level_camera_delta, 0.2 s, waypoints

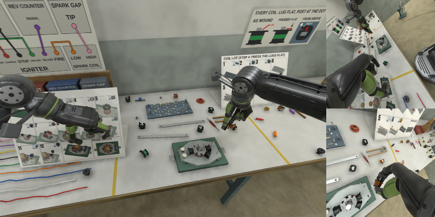R 259 436 406, -24 94 -23, 68 33 65, 20, tips 15 29 124, 23 63 125, 6 64 125, -10 42 56, -22 41 51. L -220 376 276, 0 100 -1, -96 0 -27, 37, tips 15 -11 114, 15 -83 115, 6 -43 74, -10 -40 66, -21 -39 60. Base. Head 6 41. Camera 1381, 0 66 75, 100 0 0

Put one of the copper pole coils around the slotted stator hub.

R423531483508477492485t500510498i499495499m500495498r500500500l501500500 L500499500500500500501t500500500i500501500m500500500l500500500 B500500500 E501500
